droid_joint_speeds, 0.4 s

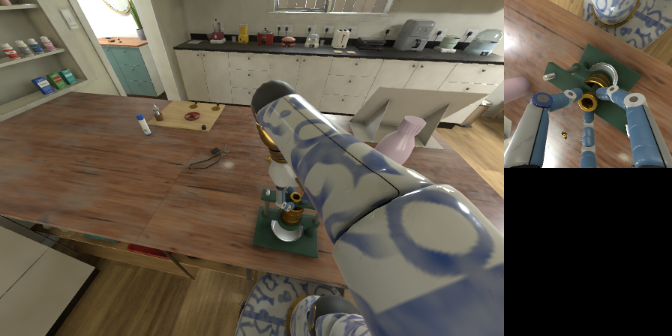R joints 11 -17 39 108 -6 93 -62, 286 103 191, 0 -31 -95, 4 95 -31, 27, tips 0 -18 145, 18 12 145, -21 13 146. Torso joints 421. Base. Head 11 46. Camera 18 166 557, 69 13 -72, 19 -98 0

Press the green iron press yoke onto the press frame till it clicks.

[-0.01, 0.00, 0.00, 0.05, 0.00, -0.05, 0.01, 0.91, 0.000, 0.006, -0.006, 0.012, -0.014, 0.002, -0.011, -0.005, 0.008, -0.002, 0.000, 0.000, 0.000, 0.00, 0.00]
